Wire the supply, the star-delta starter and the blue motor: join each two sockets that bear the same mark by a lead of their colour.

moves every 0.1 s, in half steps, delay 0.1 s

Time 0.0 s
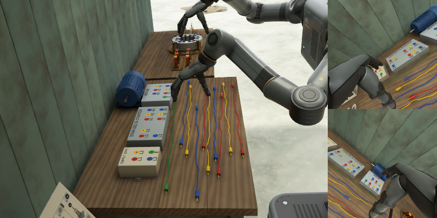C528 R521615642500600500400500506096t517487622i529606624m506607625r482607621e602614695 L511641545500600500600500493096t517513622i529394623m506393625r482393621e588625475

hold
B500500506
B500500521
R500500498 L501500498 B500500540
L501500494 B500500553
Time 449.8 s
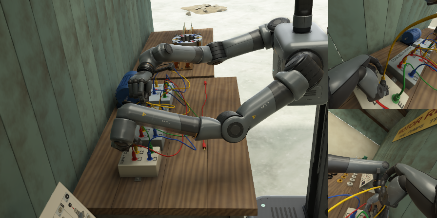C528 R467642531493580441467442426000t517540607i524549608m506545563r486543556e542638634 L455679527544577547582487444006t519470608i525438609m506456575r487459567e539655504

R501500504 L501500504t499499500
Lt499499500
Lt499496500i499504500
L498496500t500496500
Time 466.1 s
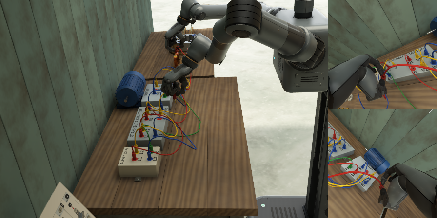C528 R497645676510599503401510493000t515534607i525556610m506545563r486543556e600616704 L493653566495600500596505526000t516466607i525444610m506455563r486457556e547565495

R424502464465490490500t505514493i499485490 L449504528537498502500t504485492i499516489
R433502468465488492500t505516491i499483487m500500501r500499501 L457506526537496502500t504482490i498518487
R443506474463490492500t505519490i498481486 L463510525539496501500t505480489i499520485
R452518480465490490500t506520489i499480485 L470522521537498502500t505478487i498521483
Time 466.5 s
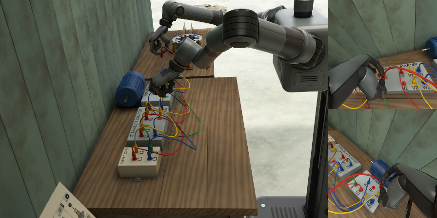C528 R480646666519596477403514481001t516534608i525556610m506545562r486543555e579623696 L481653574495596527596497528000t516466607i525444610m506455564r486457556e544571491

R459536485465490492500t505516491i499484488r500501500 L475536516537498502500t506477486i498523482
R469560489465490492500t504513494i499487491r500501499 L480552511537498502500e491560478
R478578495469492491500t504512494 L487564507533498501500
R487592499476494493500t505514493i499485490 L497570505525498500500
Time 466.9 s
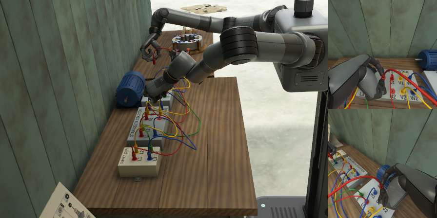C528 R471653662528584454406515469001t516534608i525556610m506545563r486544556e567627686 L475660578494585553595490528000t515466607i525444610m506455564r486457556e542582486

R496594501485496497500t505517491i499483487r500499501 L502568501518498500500
R500586502t505519489i499481485 L502558500t506475485i498524481
R500564502500500500500t504523487i498478484 L502542500t505477487i498522483m500500499
R502544501i498477482 L502528500t505481490i498519487m500499498
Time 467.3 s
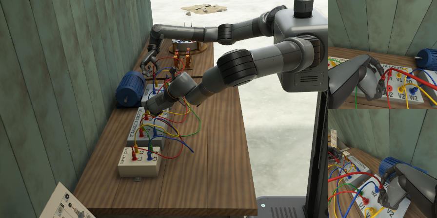C528 R469673661533577445408514464001t516534608i525556610m506545563r486543556e562632679 L475674579493577564595486527000t515466608i525444610m506455564r486457556e541597483

R500524502t504520489i498481486r500501499 L500516500t506486493i499516490r500500499e501528496
R500512500t505516492i499484489m500500499 L500506500t506487494i499514491e503516493
Rt506512495i499487492 Lm500500501r500501500
Lr500500501
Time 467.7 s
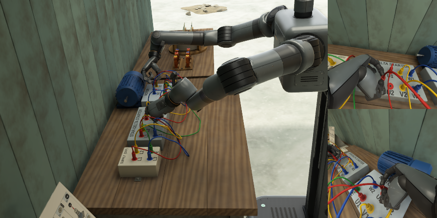C528 R470679661533577445408514464000t513536607i525555610m506545563r486543556e562634677 L475678580493577564595486527000t514466608i525444611m506454562r486457555e540602483

Rm500500501
hold
hold
hold
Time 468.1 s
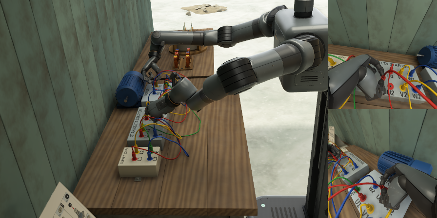C528 R470679661533577445408514464000t513535607i525555610m506545563r486544555e562634677 L475678579493577564595486527000t514466608i525444611m506454563r486457556e540602483

hold
hold
hold
hold
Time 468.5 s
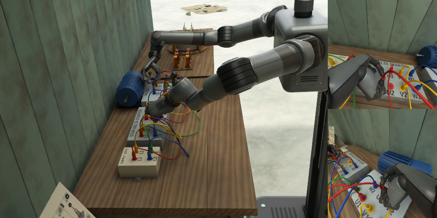C528 R470679661533577445408514464000t513535607i525555611m506545563r486544555e562634677 L475678579493577564595486527000t514466608i525444611m506454563r486457556e540602483

hold
R500498500
L500498500
R500498500e501506506 Le503504497
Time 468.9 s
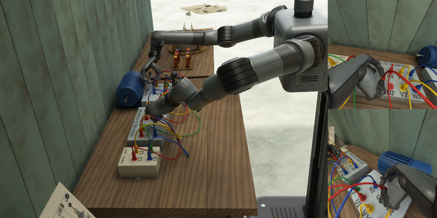C528 R470679661533577445408514464000t513535607i525555611m506545563r486544555e562634677 L475678579493577564595486527000t514466608i525444611m506454563r486457556e540602483

Re502516510 Le505508497
Re502524510 Le505510497
Re502524508 Le505510497
Re502524508 Le505510497
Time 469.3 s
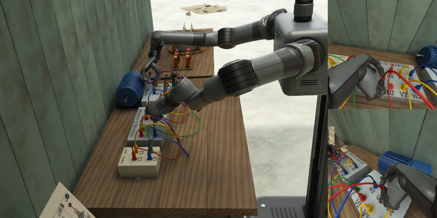C528 R470679661533577445408514464000t513535607i525555611m506545563r486544555e562637679 L475678579493577564595486527000t514466608i525444611m506454563r486457556e541603482

Re502524508 Le505510497
Re501522506 L500500502e506510499
R500500502e499516504 Le504508499
Re499510502 L500500500
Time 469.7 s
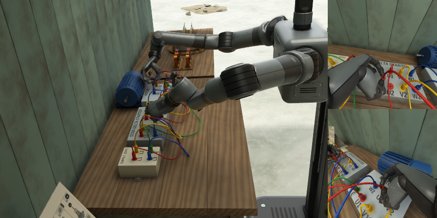C528 R470679661533577445408514464000t513535607i525555611m506545563r486544555e563642680 L475678579493577564595486527000t514466608i525444611m506454563r486457556e542606482

hold
hold
hold
hold
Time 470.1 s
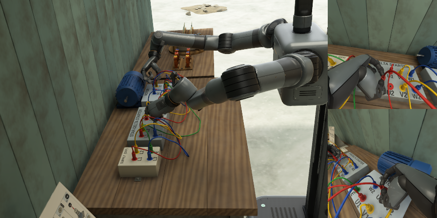C528 R470679661533577445408514464000t513535607i525555611m506545563r486544555e563644681 L475678579493577564595486527000t514466608i525444611m506454563r486457556e543606482

hold
R503502495494500485500 L502502516506500499500
R506504490489500470500 L503506530510500498500
R504504489488500468500t506513494i499486490r500499501 L503508530509502496500
R502504491490500474500t505512495i499487491 L502506524507500496500
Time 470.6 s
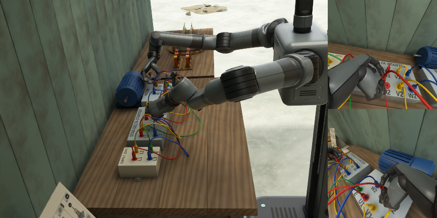C528 R471679660541570442410522463000t513535607i525555611m506545563r486544555e558641677 L475679583494574566595484527000t514466608i525444611m506454563r486457556e541608483

R504502493493500479500 L503502522506500499500
R505500495497500488500i499486491 L503502512
Rt506514494i499485490
R502500501500498498500t505512495i499487491
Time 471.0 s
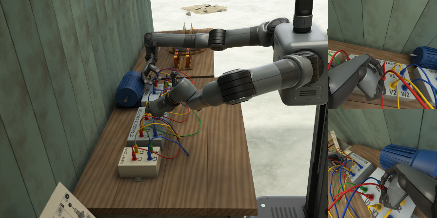C528 R471679659551560438414534462000t513535607i525555611m506545563r486543556e550634668 L476679587495572569595481526000t514466608i525444611m506454563r486457556e540611484

Ri499486491
R500500498t506514493i499485489
Rt506512495i499487491
hold
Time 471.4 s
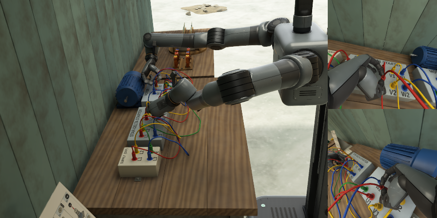C528 R472679659552559438415535461000t513535607i525555611m506545563r486543556e548632665 L476679587495572569595481526000t514466608i525444611m506454563r486457556e540611484

hold
hold
hold
R499500502
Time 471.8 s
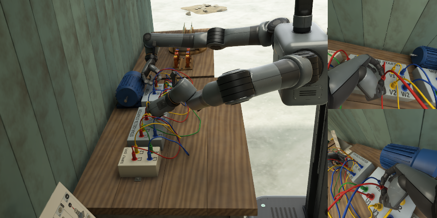C528 R472679659552559438414535461000t514535607i525555611m506545563r486543556e548631665 L476679587495572569595481526000t514466608i525444611m506454563r486457556e540611484

Rt506514494i499485490e499498496 Le501492506
Rt506516492i499483488
R500500500t507519490i499481486 L497498503
Rt506517491i498482487
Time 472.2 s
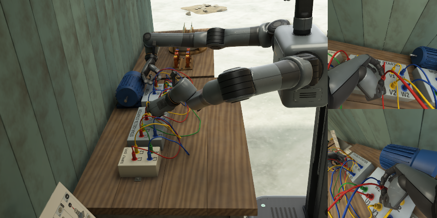C528 R471679659551560438414534461000t513535607i525555611m506545563r486543556e548631665 L476679587495572569595482526000t514466608i525444611m506454563r486457556e540609485

Rt507519490i499480485
Rt508521488i499479483
Rt509523486i498477481
Rt509524486i498476480e516514523
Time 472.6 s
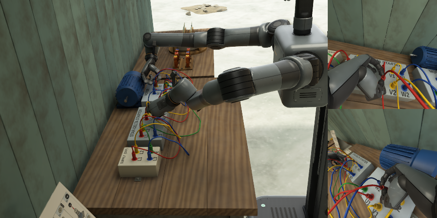C528 R471679659551560438414534462000t512536607i525554610m506545563r486543556e548631665 L476679587495572569595481526000t514466608i525444611m506454563r486457556e540609485

hold
hold
hold
hold
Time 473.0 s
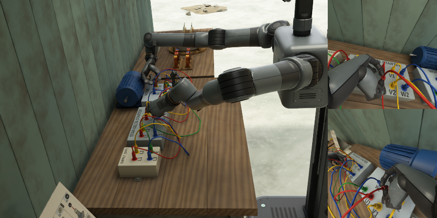C528 R471679659551560438414534462000t508537606i524552609m506545563r486543556e550633668 L476679588495572569595481526000t514466608i525444611m506454563r486457556e540610485

hold
hold
R500502500500500500500
R502502501503500503500 L498502500
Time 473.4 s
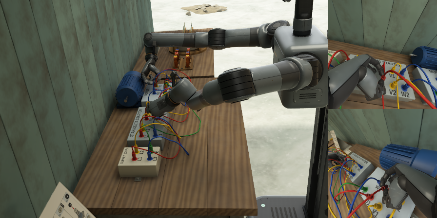C528 R471679659551560438414534462000t508538606i524551609m506545563r486543556e550633668 L476679587495572569595481526000t514466608i525444611m506454563r486457556e540610485

R506504501507498504500 L498504500
R508504500507496503500 L499506502
R506502499505498503500 L499506502
R502504500t514522488i499480483
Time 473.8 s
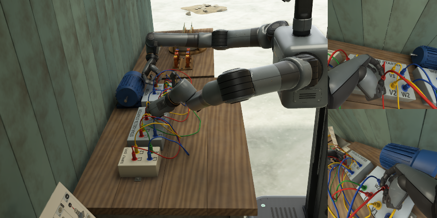C528 R472680659550564442414534463000t507538605i524551609m506545563r486543556e554636675 L475680588495572569595481526000t514466608i525444611m506454563r486457556e540610485

R500508500t513518492i499483487m500500499r500501499
R498510500t512513494i499486490m500500498r500501498
R499510502t512513494m500500499r500501499
Rt513516493i499484488
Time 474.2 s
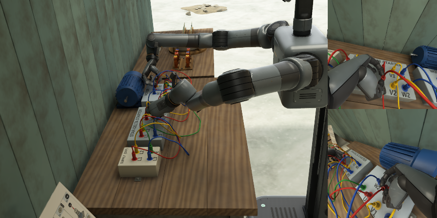C528 R472681659550565442413533463000t507538606i524551610m506545562r486544555e555637675 L475680588495572569595481526000t514466608i525444611m506454563r486457556e540611485

Rt513519491i499482486m500500501r500500501
Rt513521489i499480484
Rt513523487i498478481m500500501
Rt514524486i499478480
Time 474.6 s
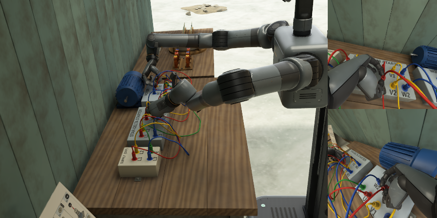C528 R472681659549565442413533463000t507538606i524551610m506545562r486544556e555637675 L475680588495572569595481526000t514466608i525444611m506454563r486457556e540611485

Ri498478480
Rt515524486
hold
hold
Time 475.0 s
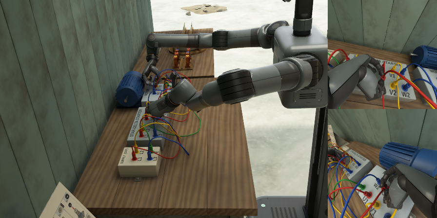C528 R472682659549565442413533463000t505540605i524549609m506545563r486544556e555637675 L475680588495572569595481526000t514466608i525444611m506454563r486457556e540611485

hold
Rt515519490i499489491r500499500
Rt508512494i500496500
hold
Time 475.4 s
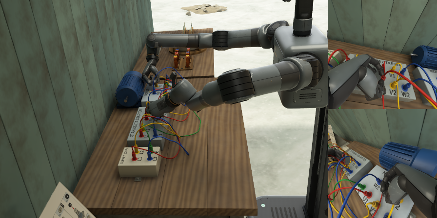C528 R472681659549565442413533463000t513552601i523534597m506545563r486544556e555637675 L475680588495572569595481526000t514466608i525444611m506454563r486457556e540611485

Rt508513492i500495496
hold
hold
R500498498t508513491
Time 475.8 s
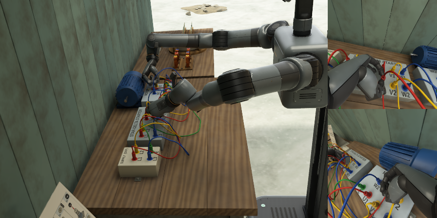C528 R472681659549565442413533463000t513553602i523535599m506545563r486543556e555637675 L475680588495572569595481526000t514466608i525444611m506454563r486457556e540611485

R500496498
hold
hold
R500500500500500500500
